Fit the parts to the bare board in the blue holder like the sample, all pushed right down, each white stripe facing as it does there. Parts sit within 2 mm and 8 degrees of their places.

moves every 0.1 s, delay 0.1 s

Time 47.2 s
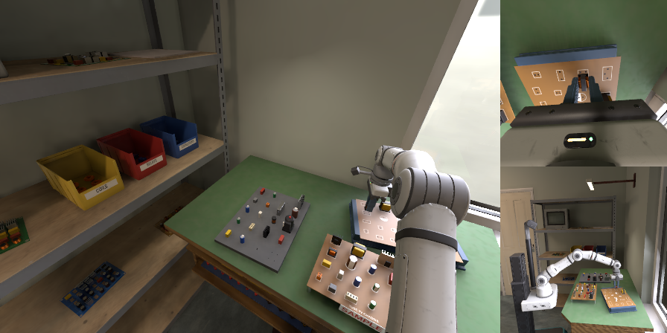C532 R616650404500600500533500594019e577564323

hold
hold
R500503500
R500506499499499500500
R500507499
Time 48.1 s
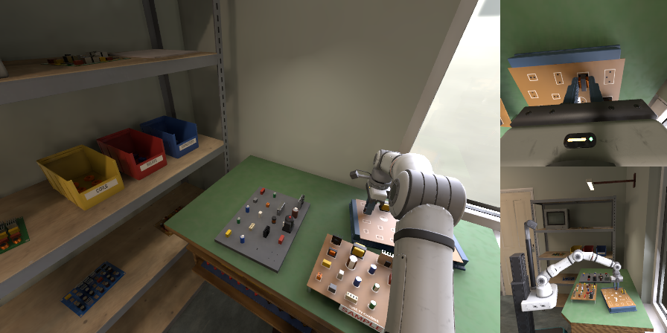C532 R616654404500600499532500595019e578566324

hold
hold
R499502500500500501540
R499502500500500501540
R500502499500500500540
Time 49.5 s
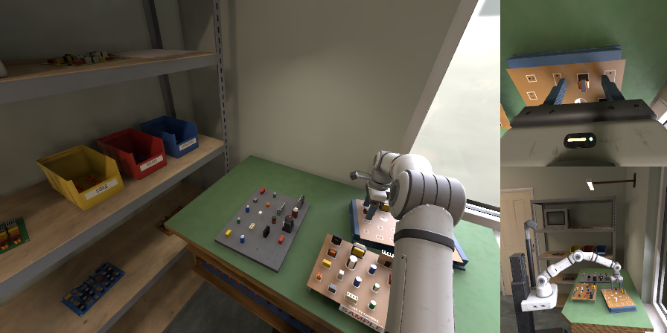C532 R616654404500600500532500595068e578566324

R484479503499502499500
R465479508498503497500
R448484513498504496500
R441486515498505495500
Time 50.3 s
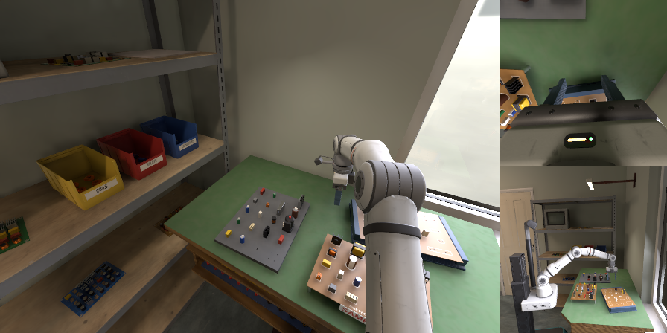C532 R584642412510599494542501591068e559562327

R442499514498505495500
R449506512499504496500
R463512509499503497500
R480516505
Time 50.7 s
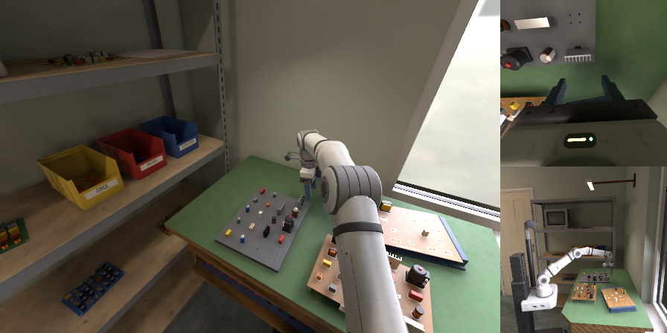C532 R560642419517598490549500587068e545568333

R493514502
hold
hold
hold
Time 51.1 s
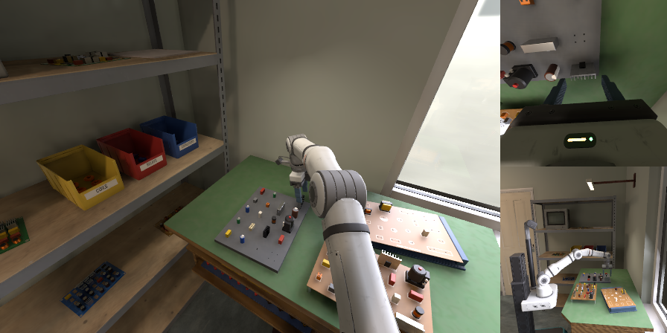C532 R554647420519598489550500587068e542572335

hold
R500506500
R500512499
R500515499
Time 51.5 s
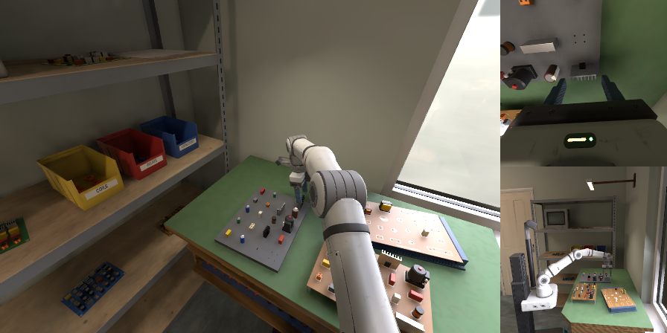C532 R554648420518598489550500587068e542572335

R500513500
R500511500
R500509500
hold
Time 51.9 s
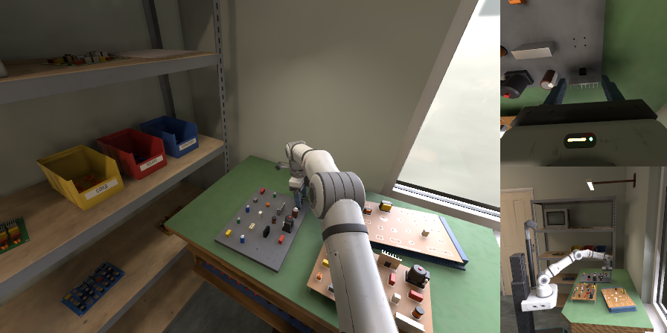C532 R554654420518598489550500587068e542574336

R500501500
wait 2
R500499500500500500460
R500499500500500500460
R500500500500500500460
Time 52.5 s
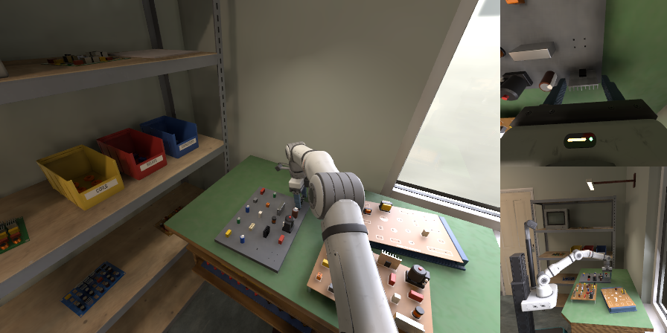C532 R554654420518598489550500587063e542574336

R500500499500500500460
R500500499500500500460
R500500500500500500490
R501495500500500500490
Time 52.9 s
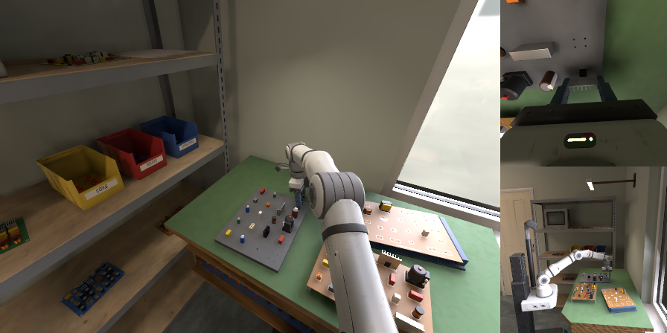C532 R554655420518598489550500587051e542574336

R502486500500499500490
R512479498500495500500
R531480495500489500500
R547484493500482500500
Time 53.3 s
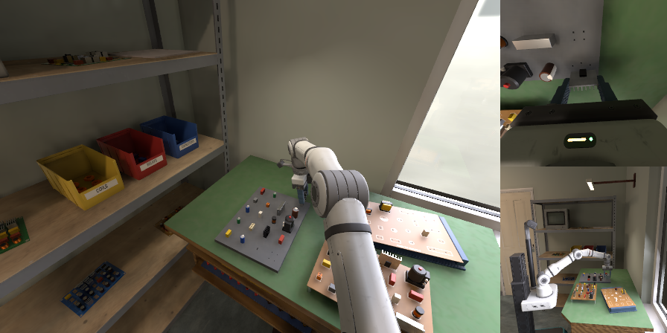C532 R560648419519598491543500590051e545570334

R557486492500477500500
R560487492499473500500
R561489492499470500500
R561489492500468500500
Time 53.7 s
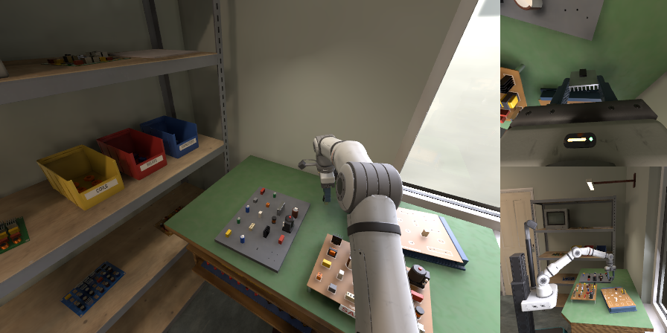C532 R584643416521598498506501600051e556562328

R560488492500467500500
R560488492500466500500
R560489492500466499500
R559490492500466499500
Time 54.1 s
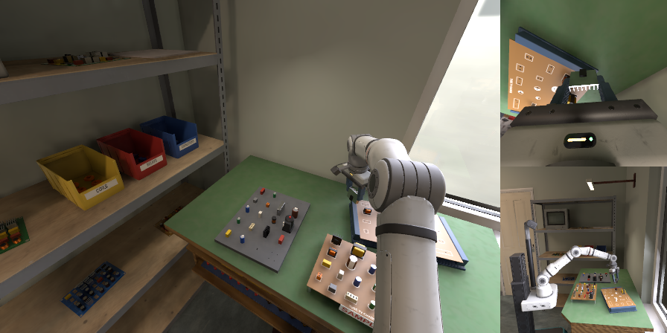C532 R610638412519598508459501591051e568558322

R559490492500466500500
R560492492500467500500
R560494491500468500500
R559497491500470500500
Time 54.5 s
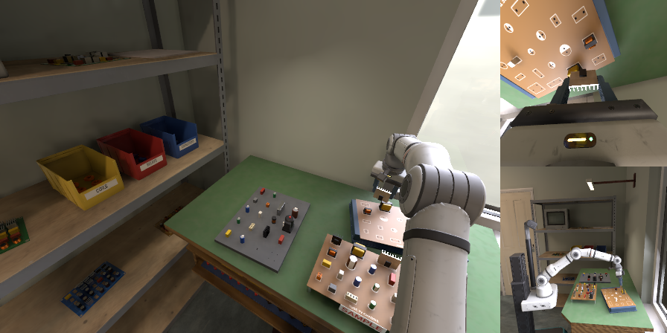C532 R632635409514598515425500566051e578560320

R559501492500473500500
R550509493500479499500
R535519495500486499500
R519523497500492499500
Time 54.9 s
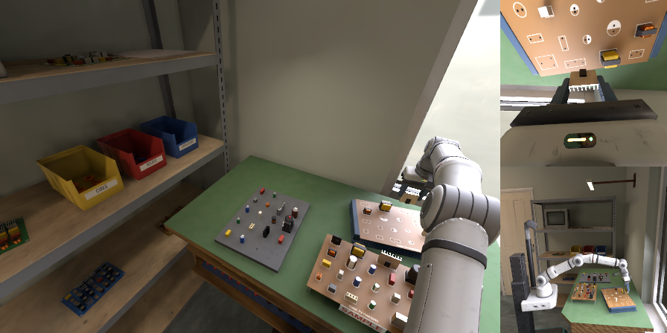C532 R654637405507598519407500537051e593572319

R508522499
R502515499
R499506499
R500501500
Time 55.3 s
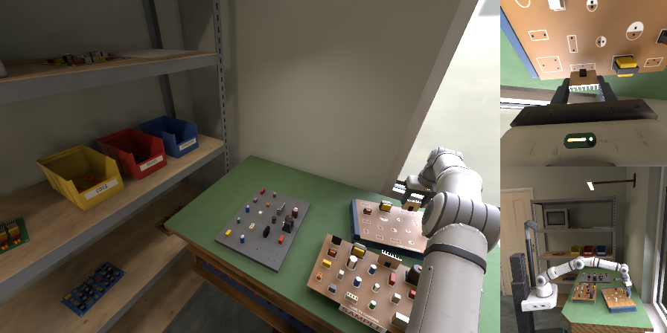C532 R657645404507598519405501532051e597577320

hold
hold
R499502499501500501500
R499505499
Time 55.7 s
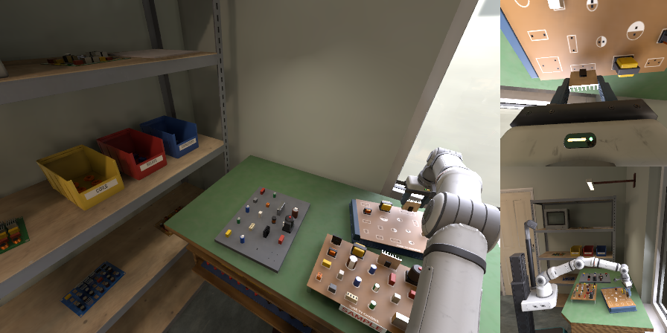C532 R657646405507598519405500532051e597577320

R500506499
R500506499
R500506499
R500506500
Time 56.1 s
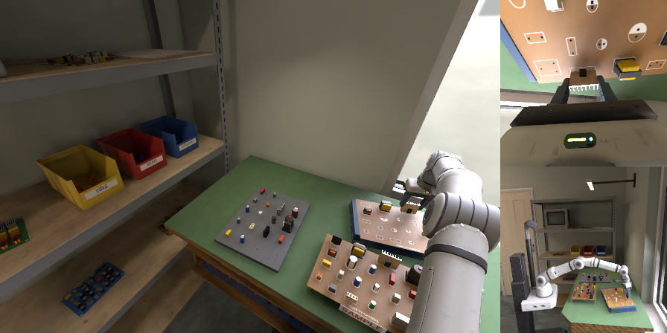C532 R657648404506598520405499532051e597577320

R500504500
hold
hold
R500508501
R500513501
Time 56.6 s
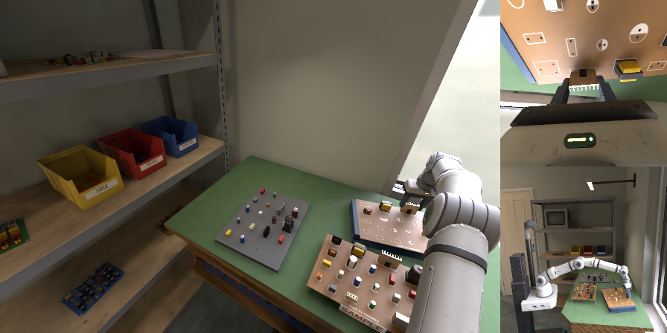C532 R657649404506598520405500532051e597577320

R501518501
R501521502
hold
R500520502
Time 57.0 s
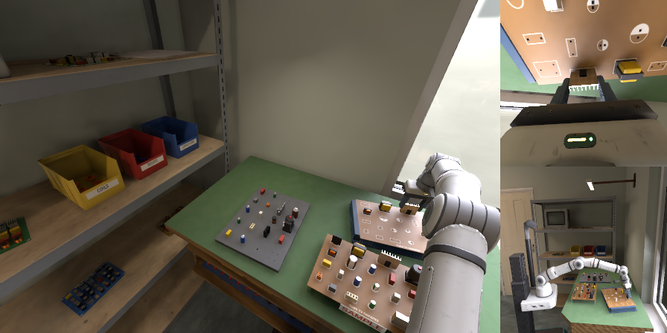C532 R658649405507598520405500532051e598578321

R500512501
R500503500
R500500500
R500498500
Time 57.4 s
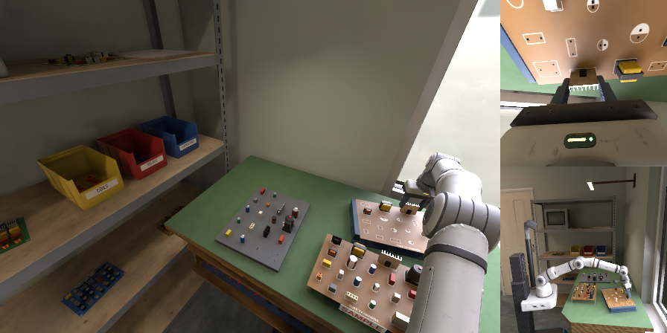C532 R657649405507598520405500532051e597577320

hold
hold
R500498500500500501513
hold
hold
